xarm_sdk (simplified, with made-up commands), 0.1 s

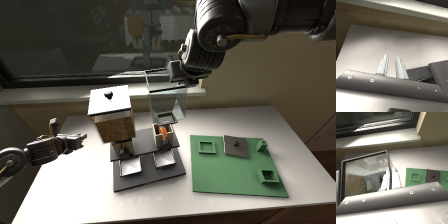R 605 8 454, 62 20 -76, 32 -95 1, 3. L 553 441 170, 79 0 -62, 0 -100 0, 20. Base. Camera 133 9 757, 72 7 -69, 9 -100 0
right.set_servo_cartesian([605.4, 8.2, 453.6, 179.2, -40.3, 19.1])
right.set_gripper_position(22)
left.set_servo_cartesian([553.3, 440.5, 169.9, 179.9, -52.0, 0.1])
left.set_gripper_position(155)
base.move(0.0, 0.0, 0.0)

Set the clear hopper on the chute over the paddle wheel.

right.set_servo_cartesian([601.2, 20.8, 431.2, 180.0, -40.2, 19.9])
right.set_gripper_position(2)
left.set_servo_cartesian([553.2, 439.7, 170.9, 179.9, -52.1, 0.0])
left.set_gripper_position(158)
base.move(0.1, 0.0, 0.0)
